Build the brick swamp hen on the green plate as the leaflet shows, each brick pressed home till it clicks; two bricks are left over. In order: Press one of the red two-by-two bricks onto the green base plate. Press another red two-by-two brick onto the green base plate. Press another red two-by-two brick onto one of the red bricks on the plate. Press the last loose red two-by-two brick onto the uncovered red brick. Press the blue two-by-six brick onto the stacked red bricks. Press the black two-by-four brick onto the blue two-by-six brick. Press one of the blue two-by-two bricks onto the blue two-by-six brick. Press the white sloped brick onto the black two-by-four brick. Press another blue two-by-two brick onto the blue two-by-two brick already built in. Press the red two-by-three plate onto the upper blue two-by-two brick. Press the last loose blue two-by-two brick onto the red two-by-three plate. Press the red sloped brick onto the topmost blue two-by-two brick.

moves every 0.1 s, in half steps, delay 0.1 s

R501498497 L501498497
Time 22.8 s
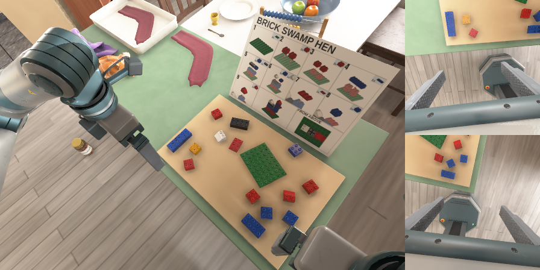C560 R529605242500600500576500435128e578550173 L446614305500600500576500435128e371583318

B500500494
B500500480
B500500463
B500500449
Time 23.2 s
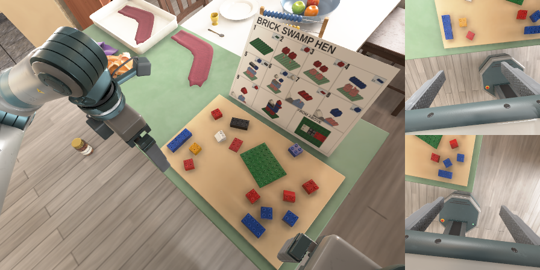C560 R532605238500600500574500432128e578550169 L451614305500600500574499432128e375583320

B500500442
B500500442
R496498498 B500500449
B500500463
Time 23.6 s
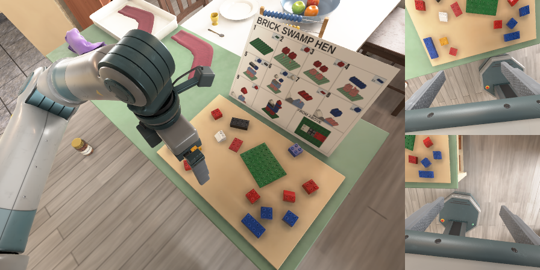C560 R544605218500600500561500421128e577550144 L476614298500600500561500421128e402583326

B500500481
hold
hold
hold
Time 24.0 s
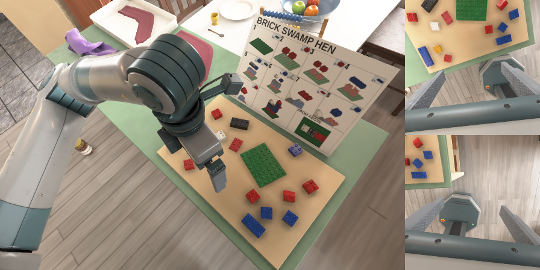C560 R546605212500600500557500418128e576550134 L482614295500600500557500418128e413583327

hold
hold
R494498487 L510504496500494500460e504494500
R489498476 L522514498500488500460e509486499
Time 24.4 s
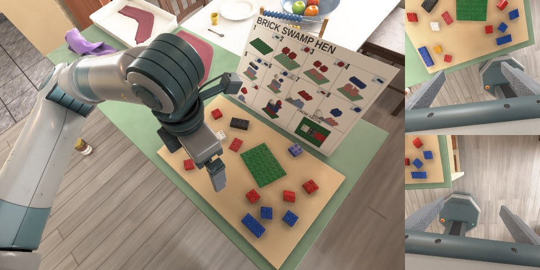C560 R546605212500600500557500418128e576550134 L482614295500600500557500418128e413583327

R479498456 L541528498500476500460e518478498
R474498441 L559538496502468499500e533474496
R470498434 L572546497502460499460e543470494
R472500437 L577550498502458499462e551468491
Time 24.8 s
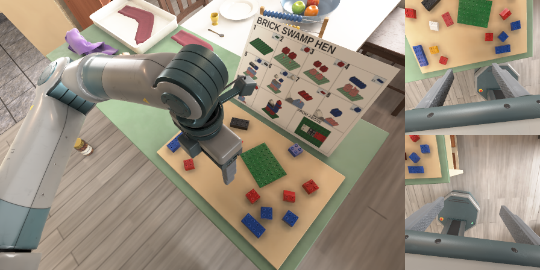C560 R542605205500600500557500418128e576549129 L490619295500600500569500428075e416580327

R477500453 L578552500502456499500e556482491
R484500467 L580554499501456497500
L579554497501456497500
L579554497501456497500
